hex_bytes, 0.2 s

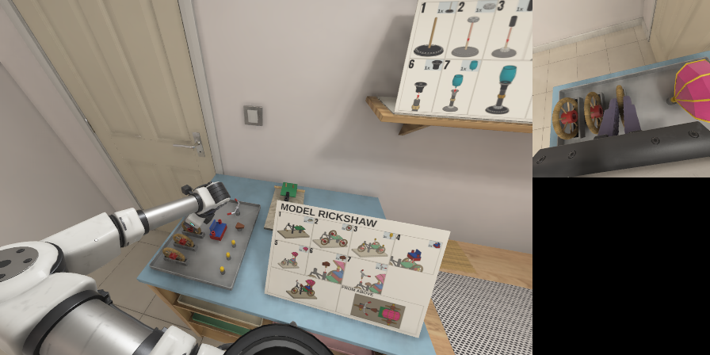R -285 543 421, -61 78 15, 23 -1 97, 9. Base. Head 9 38. Camera 626, 0 62 79, 100 0 0

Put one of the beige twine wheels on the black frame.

8A781670F7F2800819FF8800800800800800
